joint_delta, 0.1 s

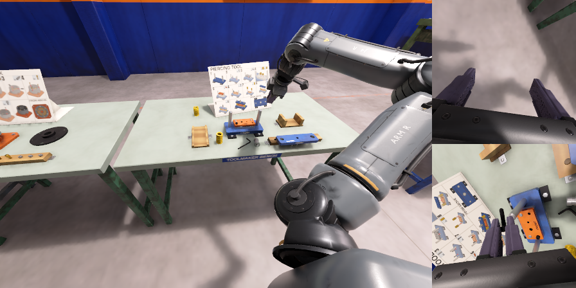R joints 48 145 -52 101 -70 14 58, 122 -780 1082, 16 -47 -87, -11 86 -49, 12. L joints 40 29 -52 91 -72 -40 -77, 503 96 635, 23 -25 -94, -36 -92 16, 94. Torso joints 257. Base. Head -73 43. Camera 184 -79 1396, 21 -70 -68, -96 -29 0

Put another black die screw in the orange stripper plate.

R542494498506504499570488 B500500500 E501500
